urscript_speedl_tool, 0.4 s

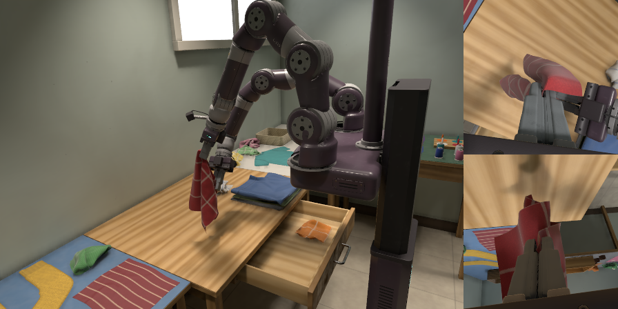R -96 508 1109, -25 75 -61, 93 1 -37, 6. L -121 345 1037, -39 88 28, 25 -20 95, 2. Base. Camera 1485, -2 32 95, 100 7 0

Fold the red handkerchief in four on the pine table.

speedl(in_tool([0.013, 0.009, -0.032, 0.02, 0.22, 0.05]), a=5) # right
rq_move(255) # right
speedl(in_tool([0.005, -0.005, 0.017, 0.10, -0.17, -0.32]), a=5) # left
rq_move(241) # left
set_base([0.000, 0.000, 0.000])
